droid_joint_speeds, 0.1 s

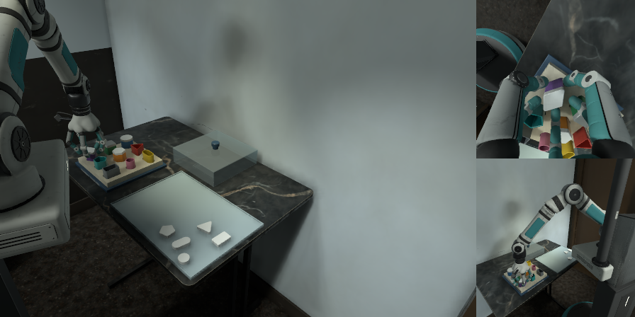R joints -75 47 94 1 39 70, 207 552 819, -2 0 -100, 100 7 -1, 52, tips 0 -33 146, 33 -11 146, 19 27 146, -21 29 146, -33 -11 146. Torso joints 681. Base. Camera 255 -662 1455, 37 77 -51, 91 -41 4

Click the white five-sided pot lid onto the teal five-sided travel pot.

[0.01, -0.02, 0.00, 0.00, 0.01, 0.00, 0.68, 0.000, 0.000, 0.000, 0.000, 0.000, 0.000, 0.000, 0.000, 0.000, 0.000, 0.000, 0.000, 0.000, 0.000, 0.000, 0.001, 0.000, 0.000, 0.00]
